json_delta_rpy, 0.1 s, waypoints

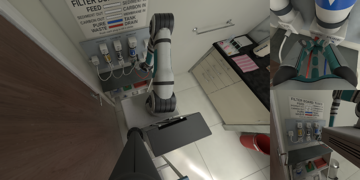R 612 -15 180, 75 34 -57, -25 -64 -72, 8, tips 0 -12 147, 12 -4 147, 8 10 147, -6 9 147, -11 -5 147. Base. Camera -4 169 1013, 34 -11 -93, -31 -95 0

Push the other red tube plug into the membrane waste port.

{"arm": {"position": {"x": -0.5, "y": -0.3, "z": 0.2}, "rotation": {"roll": 0.0, "pitch": -0.7, "yaw": -0.3}, "grip": 0.13, "thumb": {"thumb_x": 0.0, "thumb_y": -8.0, "thumb_z": 0.0}, "index": {"index_x": 7.0, "index_y": -2.0, "index_z": -1.0}, "middle": {"middle_x": 4.0, "middle_y": 7.0, "middle_z": -1.0}, "ring": {"ring_x": -10.0, "ring_y": -14.0, "ring_z": -11.0}, "little": {"little_x": 6.0, "little_y": 11.0, "little_z": -11.0}}, "base": {"forward": -0.1, "left": 0.0, "turn_left": 0.0}}
